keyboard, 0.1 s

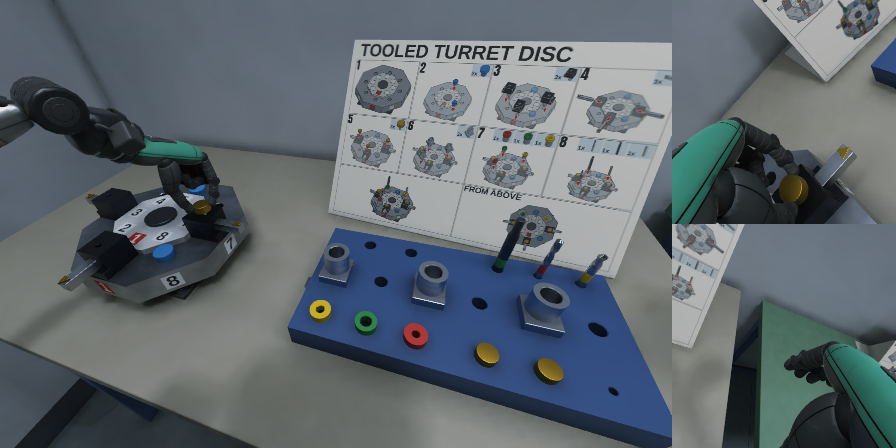R 472 77 85, -1 100 0, 67 0 74, 96, tips 15 -12 123, 21 106 124, 4 106 125, -13 107 122, -28 104 102. L -253 283 407, 0 100 1, -54 1 -84, 10, tips 8 -29 125, 25 -62 125, 6 -45 69, -10 -42 62, -21 -40 57. Base. Head 17 32. Camera 383, -3 65 76, 100 5 0

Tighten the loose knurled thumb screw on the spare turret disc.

L> x10
